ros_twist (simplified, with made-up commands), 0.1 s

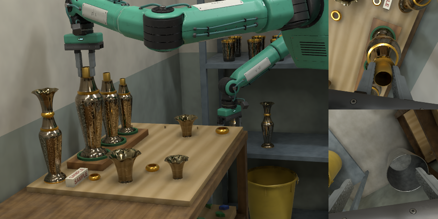R 560 -127 746, 0 0 -100, 0 100 0, 110. L 576 594 1134, 1 0 -100, 86 51 1, 28. Base. Camera -692 1599 1394, 67 -71 -24, -74 -67 -6

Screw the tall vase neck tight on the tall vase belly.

right_twist: {linear: {x: 0.000, y: 0.000, z: 0.000}, angular: {x: 0.00, y: 0.00, z: 0.00}}
right_gripper: {position: 0.110}
left_twist: {linear: {x: -0.002, y: -0.002, z: -0.012}, angular: {x: 0.01, y: 0.01, z: -1.78}}
left_gripper: {position: 0.000}
cmd_vel: {linear: {x: 0.000, y: 0.000}, angular: {z: 0.00}}
